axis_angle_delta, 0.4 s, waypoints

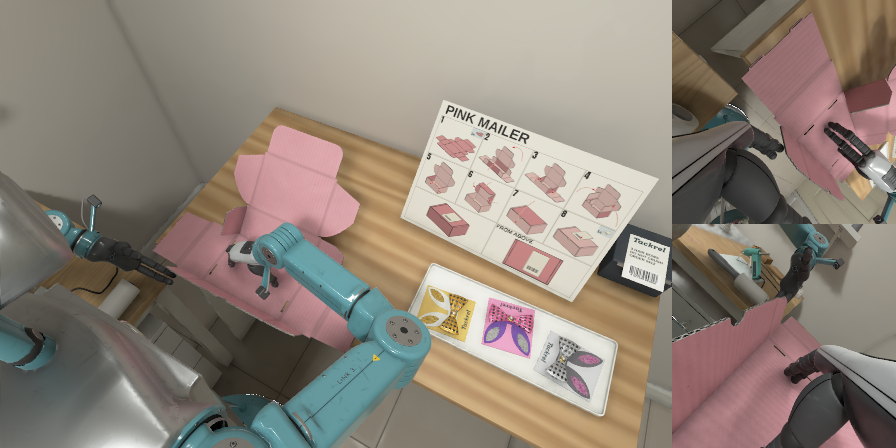R 405 56 15, 1 4 -100, 0 100 4, 96, tips 15 -13 122, 21 106 124, 4 106 126. L 292 222 87, 7 -99 13, -16 12 98, 96, tips 15 12 123, 21 -106 124, 4 -107 125. Base. Camera 141 -369 873, 46 31 -83, 49 -87 -6

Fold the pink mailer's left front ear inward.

right position: -0.1 -0.1 -1.2; rotation: -0.91 0.39 0.17 1.2; gripper: 8.9; thumb: -0.1 0.5 0.1; index: 0.0 0.0 0.0; middle: 0.0 -0.1 0.1
left position: 3.1 -0.9 0.2; rotation: 0.22 -0.90 -0.37 16.2; thumb: 0.0 0.0 0.0; index: 0.0 0.0 0.0; middle: 0.0 0.0 0.0
base: 0.0 0.0 0.0
